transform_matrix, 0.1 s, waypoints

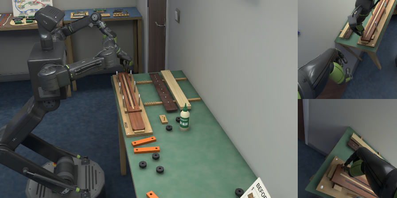R 458 232 71, 0 0 -100, 100 2 0, 0, tips 16 38 124, 16 53 126, 6 45 64, -10 43 57, -22 42 52. L 371 438 152, 0 0 -100, -84 55 0, 7, tips 17 -31 106, 18 -62 108, 6 -44 74, -10 -40 66, -22 -39 60. Base. Camera 271 -1687 916, 15 86 -48, 99 -17 0
right matrix: -0.019 1.000 0.003 0.458 1.000 0.019 -0.003 0.232 -0.003 0.003 -1.000 0.071; gripper: 0.000; thumb: 0.016 0.038 0.124; index: 0.016 0.053 0.126; middle: 0.006 0.045 0.064; ring: -0.010 0.043 0.057; little: -0.022 0.042 0.052
left matrix: -0.548 -0.837 -0.002 0.371 -0.837 0.548 0.002 0.438 -0.001 0.002 -1.000 0.152; gripper: 0.007; thumb: 0.017 -0.031 0.106; index: 0.018 -0.062 0.108; middle: 0.006 -0.044 0.074; ring: -0.010 -0.040 0.066; little: -0.022 -0.039 0.060
base: 0.000 0.000 0.000

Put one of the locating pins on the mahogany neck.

right matrix: -0.030 1.000 -0.003 0.457 1.000 0.030 -0.005 0.233 -0.005 -0.003 -1.000 0.068; thumb: 0.017 0.047 0.121; index: 0.017 0.043 0.122; ring: -0.010 0.043 0.056; little: -0.022 0.042 0.051
left matrix: -0.544 -0.839 -0.001 0.371 -0.839 0.544 0.002 0.439 -0.001 0.002 -1.000 0.152; gripper: 0.008; index: 0.018 -0.063 0.108; middle: 0.006 -0.044 0.073; little: -0.021 -0.039 0.059
base: 0.000 0.001 0.000
